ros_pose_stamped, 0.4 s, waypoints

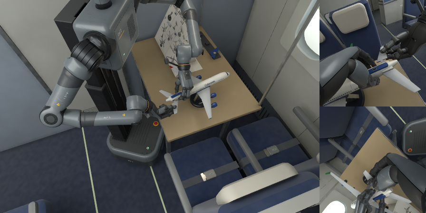R 379 -150 993, 80 60 -8, -3 -10 -99, 0, tips 17 39 123, 24 54 124, 6 53 125, -14 43 57. L 386 -62 997, -24 -24 -94, -68 74 -1, 29, tips 17 -25 123, 26 -69 125, 6 -71 124, -13 -41 57. Base. Camera 530 -736 1939, -20 51 -84, 96 27 -6
right_pose: {position: {x: 0.3787, y: -0.1502, z: 0.9933}, orientation: {x: -0.669, y: 0.308, z: -0.322, w: 0.595}}
right_gripper: {position: 0.0000}
right_thumb: {thumb_x: 0.0171, thumb_y: 0.0388, thumb_z: 0.1231}
right_index: {index_x: 0.0242, index_y: 0.0544, index_z: 0.1242}
right_middle: {middle_x: 0.0056, middle_y: 0.0530, middle_z: 0.1247}
right_ring: {ring_x: -0.0136, ring_y: 0.0432, ring_z: 0.0566}
left_pose: {position: {x: 0.3863, y: -0.0618, z: 0.9975}, orientation: {x: 0.356, y: -0.919, z: 0.067, w: 0.157}}
left_gripper: {position: 0.0288}
left_thumb: {thumb_x: 0.0168, thumb_y: -0.0246, thumb_z: 0.1233}
left_index: {index_x: 0.0255, index_y: -0.0689, index_z: 0.1249}
left_middle: {middle_x: 0.0056, middle_y: -0.0709, middle_z: 0.1243}
left_ring: {ring_x: -0.0134, ring_y: -0.0415, ring_z: 0.0572}
base: {forward: 0.0000, left: 0.0000, turn_left: 0.000}

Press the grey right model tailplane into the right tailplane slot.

right_pose: {position: {x: 0.3715, y: -0.1426, z: 0.9932}, orientation: {x: -0.669, y: 0.308, z: -0.323, w: 0.595}}
right_thumb: {thumb_x: 0.0191, thumb_y: 0.0568, thumb_z: 0.1161}
right_index: {index_x: 0.0232, index_y: 0.0460, index_z: 0.1212}
right_middle: {middle_x: 0.0056, middle_y: 0.0452, middle_z: 0.1208}
right_ring: {ring_x: -0.0135, ring_y: 0.0433, ring_z: 0.0566}
left_pose: {position: {x: 0.3862, y: -0.0613, z: 0.9977}, orientation: {x: 0.358, y: -0.918, z: 0.071, w: 0.157}}
left_gripper: {position: 0.0139}
left_thumb: {thumb_x: 0.0188, thumb_y: -0.0432, thumb_z: 0.1184}
left_index: {index_x: 0.0246, index_y: -0.0571, index_z: 0.1219}
left_middle: {middle_x: 0.0056, middle_y: -0.0614, middle_z: 0.1214}
left_ring: {ring_x: -0.0133, ring_y: -0.0415, ring_z: 0.0571}
